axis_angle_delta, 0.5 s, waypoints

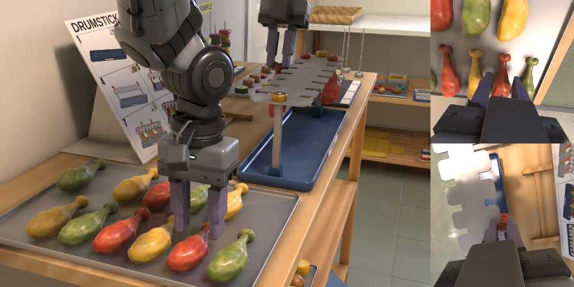R 272 -168 175, -4 34 -94, 99 10 0, 21. L 209 278 46, 0 0 -100, -100 -6 0, 41. Base. Camera -89 808 397, 43 -83 -36, -89 -46 0

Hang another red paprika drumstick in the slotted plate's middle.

right position: -2.2 -0.3 -0.4; rotation: 0.40 0.67 0.63 0.2; gripper: 1.7
left position: 0.0 -0.1 -2.3
base: 0.0 -0.1 0.0
